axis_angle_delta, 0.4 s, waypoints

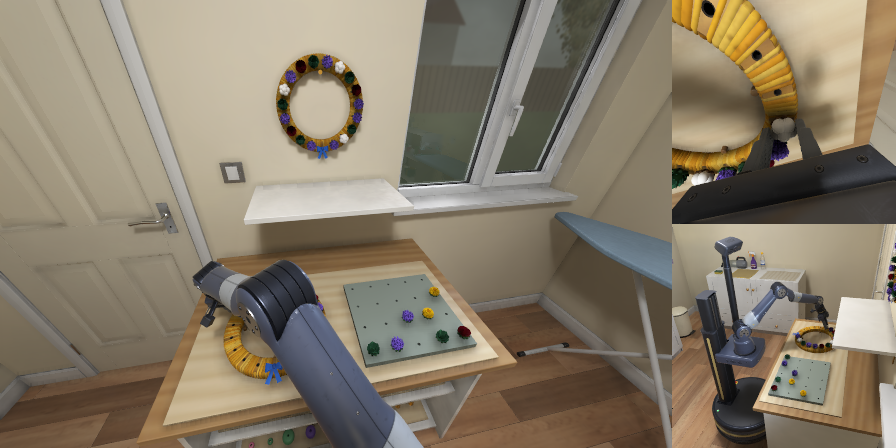R 593 376 68, 35 -2 -94, 6 100 0, 35. Base. Head -10 30. Camera 28 138 692, 85 -15 -50, -17 -98 0

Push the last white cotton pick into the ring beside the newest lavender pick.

position: -0.1 0.0 -1.4; rotation: -0.02 1.00 0.00 0.7; gripper: 0.0
base: 0.0 0.0 0.0
